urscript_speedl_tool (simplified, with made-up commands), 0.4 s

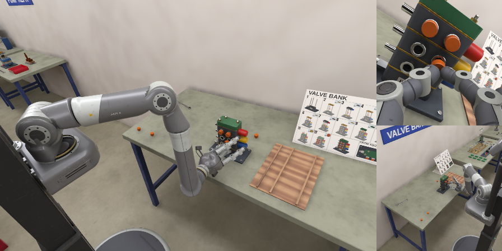R 85 746 826, 61 0 80, 69 -50 -53, 0, tips 0 -11 176, 30 99 175, 0 11 179, -30 98 175. Base. Camera 860, -7 59 81, 99 12 0

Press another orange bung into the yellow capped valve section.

speedl(in_tool([0.001, 0.002, 0.043, 0.00, 0.01, -0.01]), a=5)
rq_move(255)
set_thumb([0.000, 0.000, 0.000])
set_index([0.000, 0.000, 0.000])
set_middle([0.000, 0.000, 0.000])
set_ring([0.000, 0.000, 0.000])
set_base([0.000, 0.000, 0.000])
